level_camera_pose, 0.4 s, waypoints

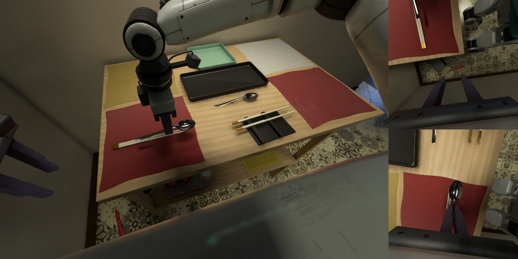R -79 366 266, 0 100 0, 29 0 -96, 6. L -338 345 105, 0 100 0, 29 0 -96, 49. Base. Head -17 54. Camera 423, 0 81 58, 100 0 0
R480592316500600500529500404006 L415586276500600500529500404049 B500500500 E500500

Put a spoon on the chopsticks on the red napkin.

R468594311500600499529499404005 B499500500 E499499
